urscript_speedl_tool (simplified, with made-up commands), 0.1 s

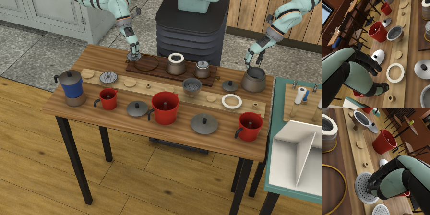R -122 879 1140, 0 100 1, 40 1 -92, 2, tips 12 30 104, 18 46 106, 4 44 105. L 327 816 992, 0 100 0, 88 0 47, 26, tips 12 -20 104, 18 -59 105, 3 -58 106. Base. Camera 1788, -1 73 69, 100 1 0

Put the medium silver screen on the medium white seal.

right: speedl(in_tool([0.214, 0.068, -0.039, 0.00, 0.00, 0.00]), a=5)
right: rq_move(255)
right: set_thumb([0.000, 0.000, 0.000])
right: set_index([0.000, 0.000, 0.000])
right: set_middle([0.000, 0.000, 0.000])
left: speedl(in_tool([-0.003, 0.002, 0.001, 0.00, 0.00, 0.00]), a=5)
left: rq_move(172)
left: set_thumb([0.000, 0.000, 0.000])
left: set_index([0.000, 0.000, 0.000])
left: set_middle([0.000, 0.000, 0.000])
set_base([0.000, 0.000, 0.00])
